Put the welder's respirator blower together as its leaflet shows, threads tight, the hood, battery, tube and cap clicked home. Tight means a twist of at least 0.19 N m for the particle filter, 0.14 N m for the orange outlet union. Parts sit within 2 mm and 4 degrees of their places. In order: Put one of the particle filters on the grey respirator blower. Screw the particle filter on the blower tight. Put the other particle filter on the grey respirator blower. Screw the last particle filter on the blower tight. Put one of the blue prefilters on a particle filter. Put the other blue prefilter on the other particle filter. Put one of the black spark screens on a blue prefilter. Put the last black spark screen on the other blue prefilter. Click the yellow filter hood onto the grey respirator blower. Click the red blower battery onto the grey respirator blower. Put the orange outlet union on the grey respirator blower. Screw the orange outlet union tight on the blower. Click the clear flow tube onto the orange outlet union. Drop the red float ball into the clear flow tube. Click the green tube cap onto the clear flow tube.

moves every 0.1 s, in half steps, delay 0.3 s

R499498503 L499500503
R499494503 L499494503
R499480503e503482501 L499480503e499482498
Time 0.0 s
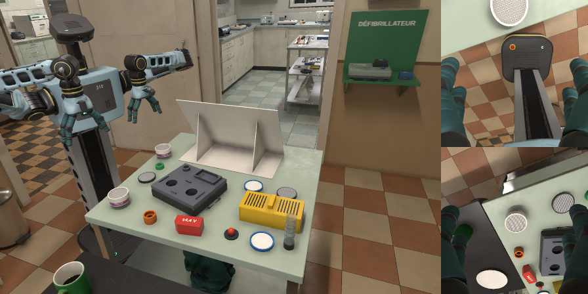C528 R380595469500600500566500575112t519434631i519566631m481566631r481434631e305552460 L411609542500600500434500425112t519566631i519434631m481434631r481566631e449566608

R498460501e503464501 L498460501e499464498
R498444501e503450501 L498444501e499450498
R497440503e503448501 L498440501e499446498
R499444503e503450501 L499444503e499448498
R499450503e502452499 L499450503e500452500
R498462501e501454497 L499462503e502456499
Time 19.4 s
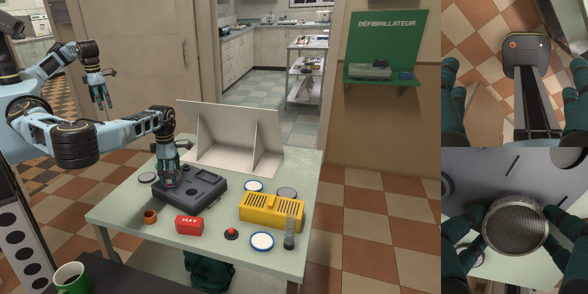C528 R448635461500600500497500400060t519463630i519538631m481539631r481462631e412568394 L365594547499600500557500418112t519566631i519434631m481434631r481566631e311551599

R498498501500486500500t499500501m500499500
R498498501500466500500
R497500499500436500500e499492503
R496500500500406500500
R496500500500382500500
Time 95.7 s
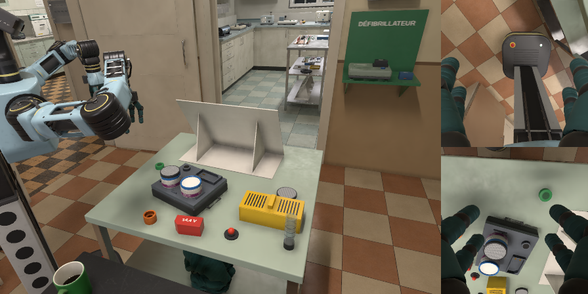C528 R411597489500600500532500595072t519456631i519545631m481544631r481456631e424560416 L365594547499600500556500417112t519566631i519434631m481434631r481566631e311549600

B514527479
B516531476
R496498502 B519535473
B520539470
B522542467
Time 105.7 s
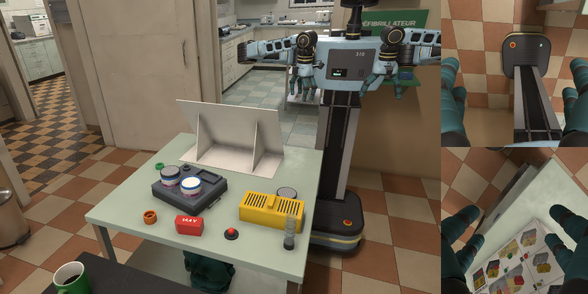C528 R581597545500600500530500405072t519456631i519545631m481544631r481456631e528560596 L653594525500600500406500533112t519566631i519434631m481434631r481566631e728549514

B526525475
B529528472
B531531469
B534534466
B538536463
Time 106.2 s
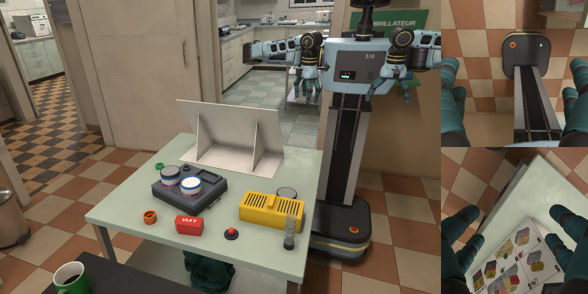C528 R583597537500600500523500403072t519456631i519545631m481544631r481456631e533560592 L653594512500600500408500540112t519566631i519434631m481434631r481566631e728549499

B541538460
B543541458
B545543456
B547545454
B549547452
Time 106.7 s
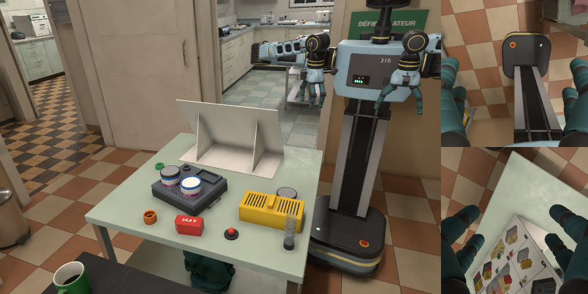C528 R584597520500600500509500400072t519456631i519545631m481544631r481456631e544560582 L650594485500600500415500553112t519566631i519434631m481434631r481566631e721549458

B551548450
B552549449
B553551448
B555552447
B556552446
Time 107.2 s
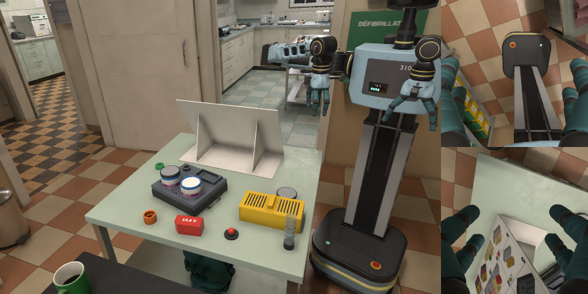C528 R583597503500600500493500400072t519456631i519545631m481544631r481456631e552560572 L642594458500600500425500566112t519566631i519434631m481434631r481566631e710549425

B556552446
B556553445
B556553445
B556553445
B556552446
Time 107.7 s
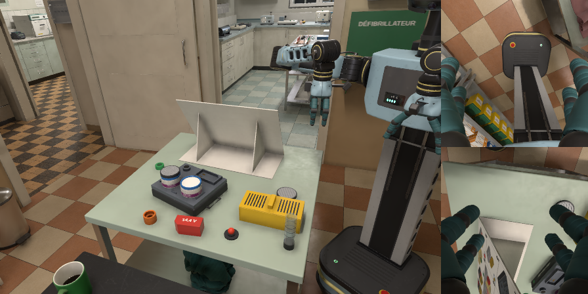C528 R577597480500600501471500404072t519456631i519545631m481544631r481456631e562560552 L625594423500600500441500581112t519566631i519434631m481434631r481566631e681549372

B555552447
B554551448
B553550449
B552548450
B550547451
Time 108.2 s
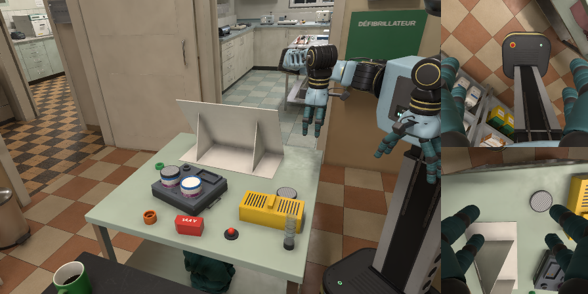C528 R568597462500600501455500411072t519456631i519545631m481544631r481456631e566560538 L605594397501600500456500590112t519566631i519434631m481434631r481566631e654549341

B548546453
B545544455
B543541458
B541539460
B538537462
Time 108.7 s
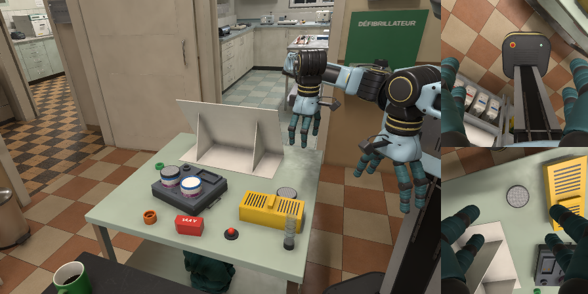C528 R554597445500600501438501421072t519456631i519545631m481544631r481456631e567560518 L578594374501600500474500597112t519566631i519434631m481434631r481566631e612549307

B535535465
B532532468
B530529471
B526526474
B523523477
